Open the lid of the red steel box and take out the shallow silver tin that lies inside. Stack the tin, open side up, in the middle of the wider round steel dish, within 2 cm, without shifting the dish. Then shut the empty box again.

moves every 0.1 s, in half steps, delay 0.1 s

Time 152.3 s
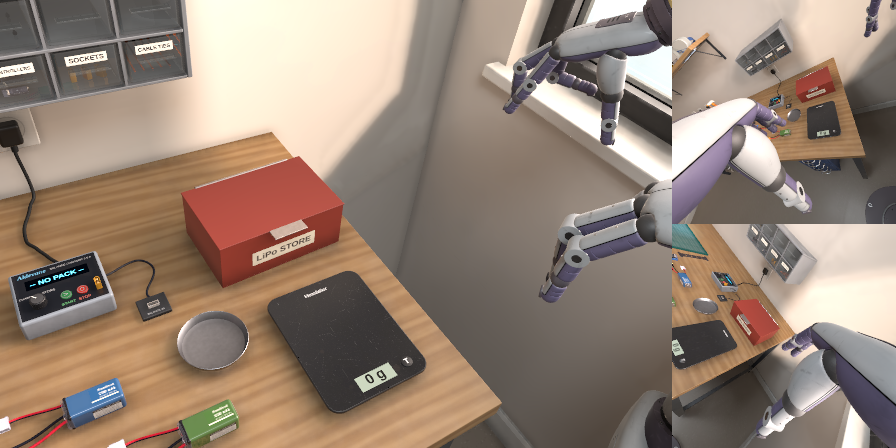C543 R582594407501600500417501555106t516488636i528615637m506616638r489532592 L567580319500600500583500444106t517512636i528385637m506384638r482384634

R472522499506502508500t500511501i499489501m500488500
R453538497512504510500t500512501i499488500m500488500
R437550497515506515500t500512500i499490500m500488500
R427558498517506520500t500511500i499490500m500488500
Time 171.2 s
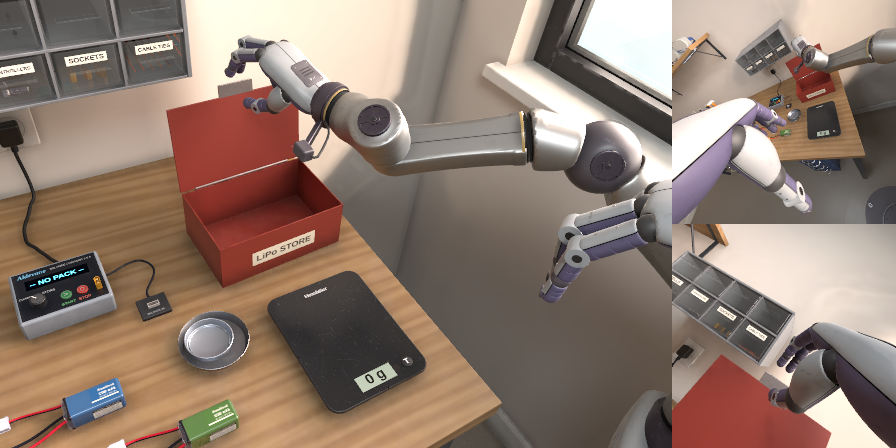C543 R475614446438558553456419538036t517525637i525577638m505578638r489531588 L567580319500600500583500444106t517512636i528385637m506384638r482384634

hold
hold
R492506515501500502500
R484514529
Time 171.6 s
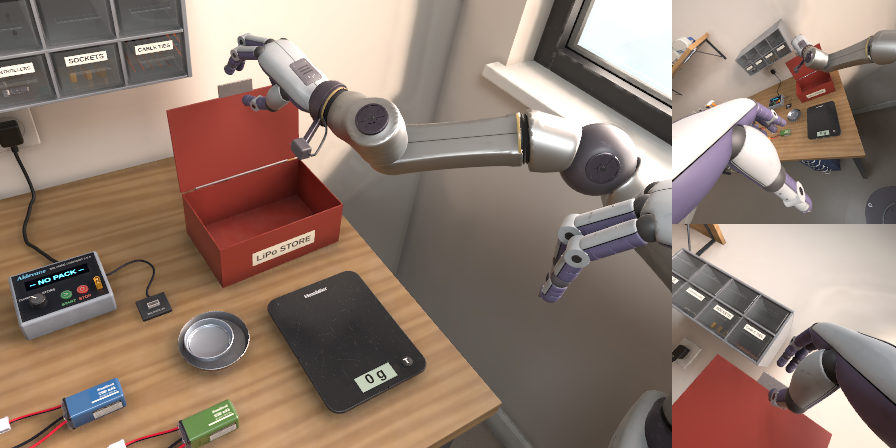C543 R475614447438557553457418538036t517525637i525577638m506578638r489531588 L567580319500600500583500444106t517512636i528385637m506384638r482384634

R486528525
R494534510
R503534494
R513528477
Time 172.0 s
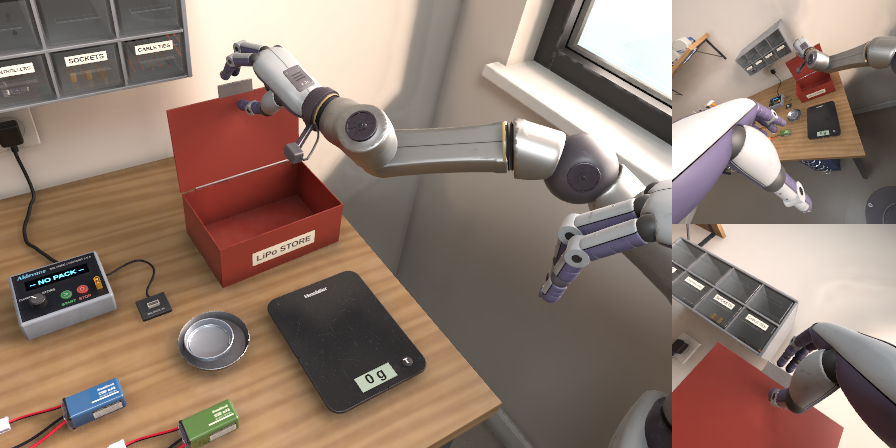C543 R472621451438557554457418538036t517525637i525577638m506578638r489531588 L567580319500600500583500444106t517512636i528385637m505384638r482384634

R523512466
R529504456
R536502443
R541508436
